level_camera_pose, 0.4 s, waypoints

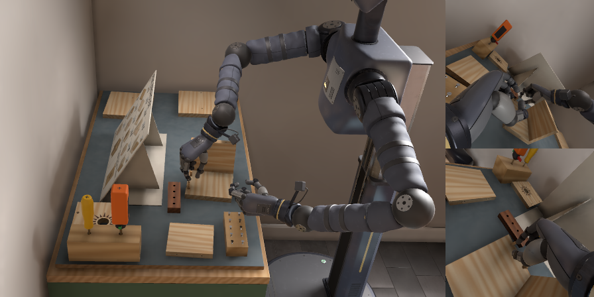R -18 1015 1361, 0 100 0, -87 0 -50, 6, tips 15 32 124, 16 62 125, 6 43 74, -10 40 66, -22 39 59. L 124 934 1238, -42 0 91, 91 0 42, 10, tips 18 -29 107, 18 -65 108, 6 -43 74, -10 -40 66, -21 -40 59. Base. Camera 1093, 4 55 83, 100 -8 0
R496754590500600500413500450006t500500500i500500500m500500500r500500500l500500500 L531734559458500591591500542010t500500500i500500500m500500500r500500500l500500500 B500500500

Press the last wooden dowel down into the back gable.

R496754590501600500413501450006t500501500i500499500 Lm500499499l499500499
